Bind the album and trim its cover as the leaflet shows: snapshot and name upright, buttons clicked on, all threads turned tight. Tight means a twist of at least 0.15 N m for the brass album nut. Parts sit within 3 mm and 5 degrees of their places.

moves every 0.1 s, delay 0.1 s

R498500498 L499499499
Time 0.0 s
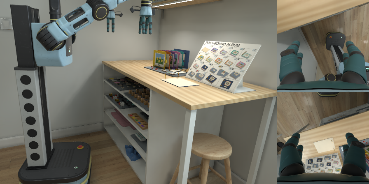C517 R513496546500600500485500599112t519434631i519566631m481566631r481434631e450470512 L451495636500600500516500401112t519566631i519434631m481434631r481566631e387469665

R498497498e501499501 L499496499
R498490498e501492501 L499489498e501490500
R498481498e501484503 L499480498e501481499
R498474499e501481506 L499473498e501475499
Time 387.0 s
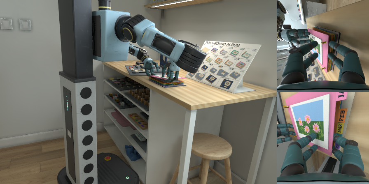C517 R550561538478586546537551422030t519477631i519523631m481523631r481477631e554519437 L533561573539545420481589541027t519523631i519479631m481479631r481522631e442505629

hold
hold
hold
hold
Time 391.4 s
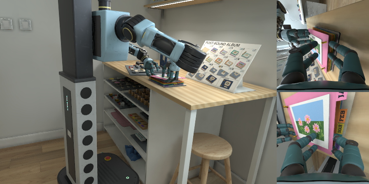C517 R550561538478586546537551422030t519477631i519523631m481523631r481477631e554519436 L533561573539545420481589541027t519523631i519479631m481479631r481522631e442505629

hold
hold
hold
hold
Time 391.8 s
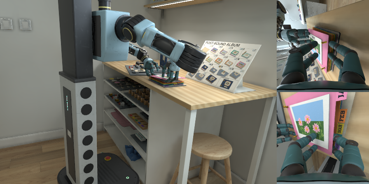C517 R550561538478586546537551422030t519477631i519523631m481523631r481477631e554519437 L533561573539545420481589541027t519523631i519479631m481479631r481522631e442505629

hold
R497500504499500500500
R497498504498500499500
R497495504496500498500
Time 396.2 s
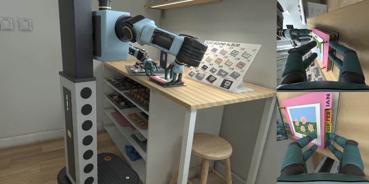C517 R553562531478585547537552423030t519477631i519523631m481523631r481477631e552512430 L533561573539544419481590540030t519523631i519477631m481477631r481523631e442506629

R499488500 L497490503
R499477500499499500500 L496482506501501500500
R499468503498496498500 L495477510504505498500
R498466506495492495500 L495477513507510497500
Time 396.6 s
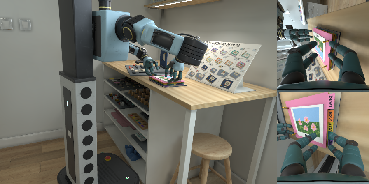C517 R553556531478586546538551423030t519477631i519523631m481523631r481477631e553511430 L532557575538545419482589541030t519523631i519477631m481477631r481523631e441503630

R498471511492488492500 L496482514510515495500
R499479514490484490500 L497487513513518494500
R499486517489482489500 L498492512514519493500
R498491518489481488500 L498493511514520493500
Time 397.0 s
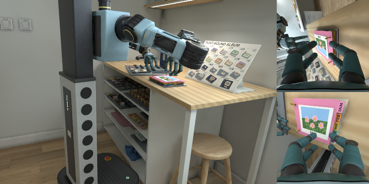C517 R553549535480592534554540426030t519477631i519523631m481523631r481477631e558517442 L531552579527553419496584554030t519523631i519477631m481477631r481523631e444499630

R497493517488481488500 L498494511514520493500
R497494517488481488500 L498494511515520494500
R497495517488481488500 L498493510515520494500
R497495517489480488500e512488545 L498494510515520494500
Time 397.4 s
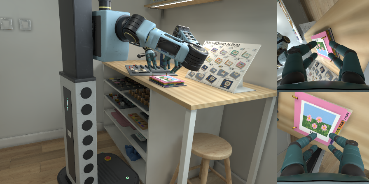C517 R553547540486597518573522435030t519477631i519523631m481523631r481477631e562519458 L530551583513564424515574565030t519523631i519477631m481477631r481523631e449495628

R497495517489481488500e512480541 L498494510515520493500
R497495516489482488500e511475537 L498494510515520493500
R498495513491485490500e507480532 L498494510515520493500
R498496510493488492500e504485525 L498494510515520493500
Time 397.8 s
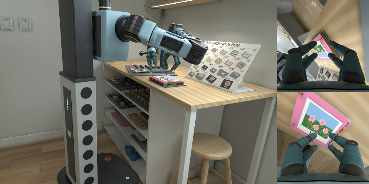C517 R553546545496600504586505450030t519477631i519523631m481523631r481477631e566513471 L530549587503575434536561571030t519523631i519477631m481477631r481523631e453491627

Re502491514 L498494510515520493500
L498494510515519494500
L497494510514519494500
L497494509514520494500
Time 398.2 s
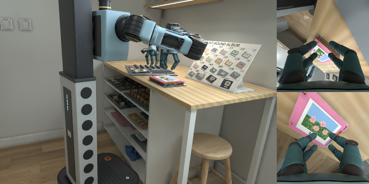C517 R553546547500600500590500455030t519477631i519523631m481523631r481477631e567511474 L529548591496585447555546569030t519523631i519477631m481477631r481523631e456487625

L497494510515520493500
L497494510515520493500e505484495
L497494510515520493500
L497494509515520493500
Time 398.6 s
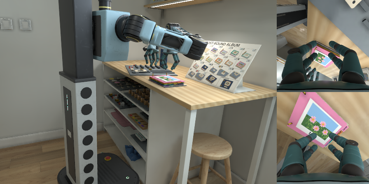C517 R553546547500600500590500455030t519477631i519523631m481523631r481477631e567511474 L528546594493592462573531561030t519523631i519477631m481477631r481523631e457482624

L497494510515520493500
L497494510515520494500
L497494510515519494500
L497495509514519494500
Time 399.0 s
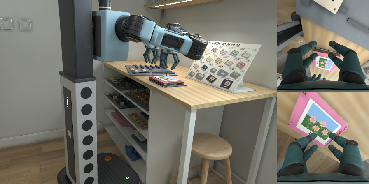C517 R553546547500600500590500455030t519477631i519523631m481523631r481477631e567511474 L528545598493598480587516547030t519523631i519477631m481477631r481523631e457478623

L497495509514519493500
L497495509513519494500
L497495508512516495500
L497497506509512496500
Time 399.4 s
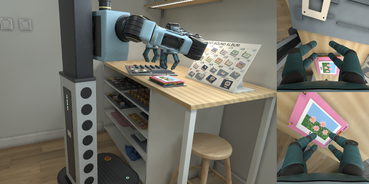C517 R553546547500600500590500455030t519477631i519523631m481523631r481477631e567511474 L527543602498600495595504530030t519523631i519477631m481477631r481523631e455475623

L498498503506508497500
hold
L499499500
hold
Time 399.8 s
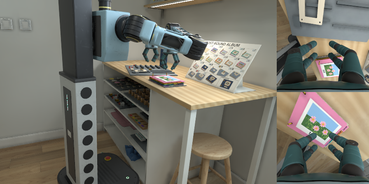C517 R553546547500600500590500455030t519477631i519523631m481523631r481477631e567511474 L527543603500600500597500523030t519523631i519477631m481477631r481523631e454474623

hold
B500502500
B498507501
B497515503
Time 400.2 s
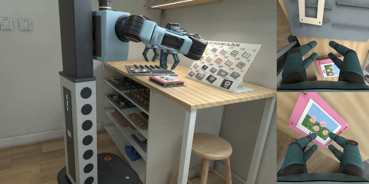C517 R552546547500600500590501456030t519477631i519523631m481523631r481477631e566511475 L526543603500600500597500523030t519523631i519477631m481477631r481523631e453474624

B495523504
B493530506
B491537507
B490544508
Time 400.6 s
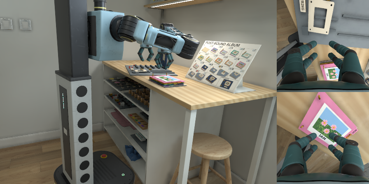C517 R543546556500600500590500457030t519477631i519523631m481523631r481477631e559511482 L516543611500600500597500525030t519523631i519477631m481477631r481523631e445474630

B489550509
B488555510
B487560510
B486563511
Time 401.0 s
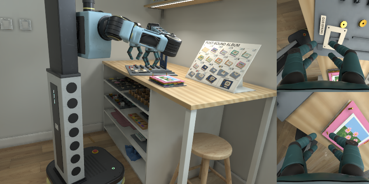C517 R523546573500600500591500459030t519477631i519523631m481523631r481477631e543511498 L495543627500600500596500527030t519523631i519477631m481477631r481523631e425474643

B485566512
B485567512
B484568512
B484568513
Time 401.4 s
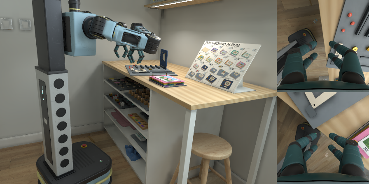C517 R497545594500600500593500463030t519477631i519523631m481523631r481477631e520511520 L467543648500600500595500531030t519523631i519477631m481477631r481523631e397474660

B485568513
B486566512
B486563511
B486559511
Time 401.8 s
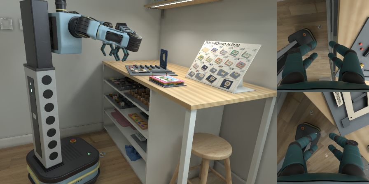C517 R467546617500600500594500467030t519477631i519523631m481523631r481477631e490511546 L435543670500600500594500535030t519523631i519477631m481477631r481523631e360474681

B487555510
B489550509
B491544508
B492537506
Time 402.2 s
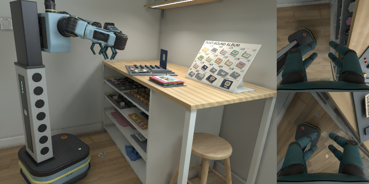C517 R448545630500600500595500469030t519477631i519523631m481523631r481477631e475511558 L414543682500600500593500537030t519523631i519477631m481477631r481523631e342474690

B493530505
B495523504
B497515503
B498507501
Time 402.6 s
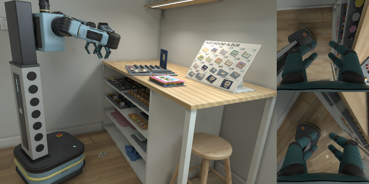C517 R436545638500600500596500470030t519477631i519523631m481523631r481477631e462511569 L401543689500600500592500539030t519523631i519477631m481477631r481523631e327474698

hold
hold
hold
hold
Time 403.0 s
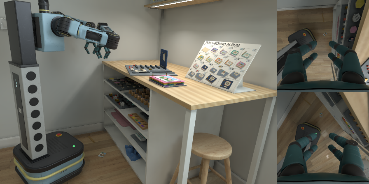C517 R436546638500600500596500470030t519477631i519523631m481523631r481477631e461511569 L402543689500600500592500539030t519523631i519477631m481477631r481523631e326474698

hold
Lt500501500i500499500m500499500r500501500
Lt500509502i500491502m500491502r500509502
Lt500523503i500477503m500477503r500523503
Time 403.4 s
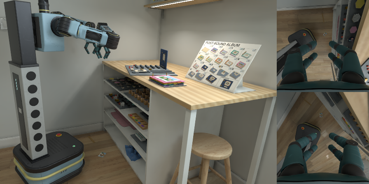C517 R436546638500600500596500470030t519477631i519523631m481523631r481477631e461511569 L401543689500600500592500539034t519525632i519475632m481475631r481525632e326474698

Lt500534501i500465501m500465501r500535501
Lt500533497i500465498m500465498r500534498
Lr500524497
Lr500512497
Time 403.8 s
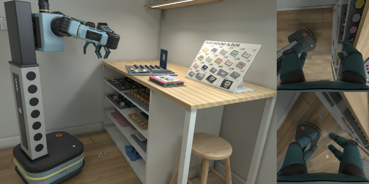C517 R436546638500600500596500470030t519477631i519523631m481523631r481477631e461511569 L401543689500600500592500539103t519560633i519441633m481442633r481558633e326474698

hold
Lt500501500
Rt500499500i500501500m500501500r500499500
Rt500492502i500508502m500509502r500492502
Rt500477504i500523504m500523504r500477504
